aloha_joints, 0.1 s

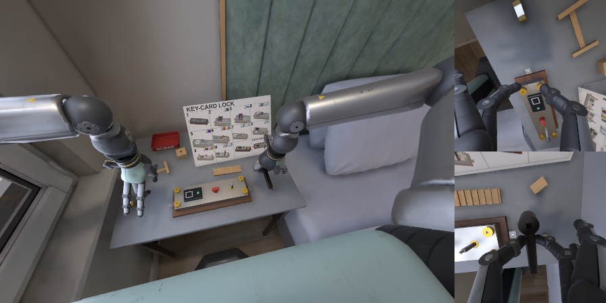R joints 113 49 -124 132 -68 -11 -101, 439 -241 118, 20 -4 -98, -2 -100 4, 11, tips 0 -15 144, 23 78 145, 0 14 146, -23 77 145. L joints 113 44 -114 125 -74 9 -32, 432 201 163, 0 0 -100, 93 -36 0, 31, tips 0 25 145, 23 -102 129, 0 -24 146, -23 -102 129. Torso joints 649. Base. Camera 129 -16 656, 63 -13 -77, -20 -98 0
[1.976, 0.767, -1.990, 2.183, -1.299, 0.161, -0.558, 0.25, 0.000, 0.025, 0.145, 0.023, -0.102, 0.129, 0.000, -0.024, 0.146, -0.023, -0.102, 0.129, 1.968, 0.854, -2.158, 2.302, -1.190, -0.200, -1.755, 0.09, 0.000, -0.015, 0.144, 0.023, 0.078, 0.145, 0.000, 0.014, 0.146, -0.023, 0.077, 0.145, 0.649, 0.000, 0.000, 0.000]

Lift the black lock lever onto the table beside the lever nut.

[1.977, 0.766, -1.990, 2.183, -1.300, 0.162, -0.557, 0.25, 0.000, 0.025, 0.145, 0.023, -0.102, 0.129, 0.000, -0.024, 0.147, -0.023, -0.102, 0.129, 1.837, 0.843, -2.186, 2.272, -1.129, -0.372, -1.786, 0.00, 0.000, 0.015, 0.126, 0.023, 0.079, 0.145, 0.000, -0.031, 0.114, -0.023, 0.077, 0.145, 0.648, 0.000, 0.000, 0.000]
